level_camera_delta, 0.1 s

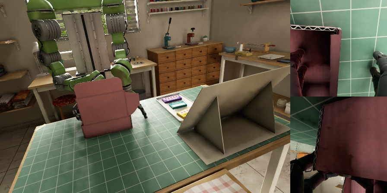R -330 391 653, -13 50 -86, 99 9 -10, 7, tips 19 -10 130, 18 13 129, -18 6 131, -18 -5 131. L -115 436 711, 3 100 0, 96 -2 27, 126, tips 18 74 147, 18 -74 146, -18 -74 147, -18 74 146. Base. Camera 453, -4 41 91, 100 9 0

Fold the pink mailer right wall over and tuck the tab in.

R501506499500501500493t500508495i500493497m500488492r500512492 L502516504503500492491t500500500i500516505m500506502r500500500 B500500500
